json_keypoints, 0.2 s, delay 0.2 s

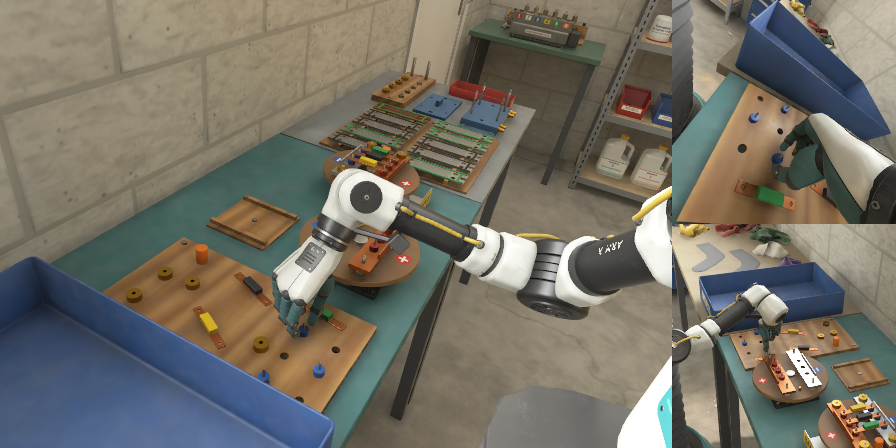R 405 -303 21, 0 0 -100, 39 92 0, 12, tips 15 28 124, 15 66 125, 6 43 74, -9 40 66, -22 39 59. Base. Camera 252 235 598, 19 -81 -56, -95 -30 12
{"arm": {"points": [404.6, -303.2, 140.5, 398.4, -317.3, 20.5, 410.7, -288.1, 20.6], "thumb": [14.7, 27.9, 124.4], "index": [15.3, 65.8, 125.2], "middle": [6.5, 43.3, 74.2], "ring": [-9.5, 40.2, 66.0], "little": [-21.6, 39.4, 59.2]}, "base": [0.0, 0.0, 0.000]}

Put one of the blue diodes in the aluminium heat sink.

{"arm": {"points": [404.8, -302.6, 135.0, 399.5, -314.5, 14.9, 409.8, -289.9, 15.0], "thumb": [14.8, 32.9, 124.4], "index": [15.3, 61.8, 125.2], "middle": [6.4, 43.4, 74.1], "ring": [-9.5, 40.4, 65.4], "little": [-21.4, 40.1, 58.4]}}
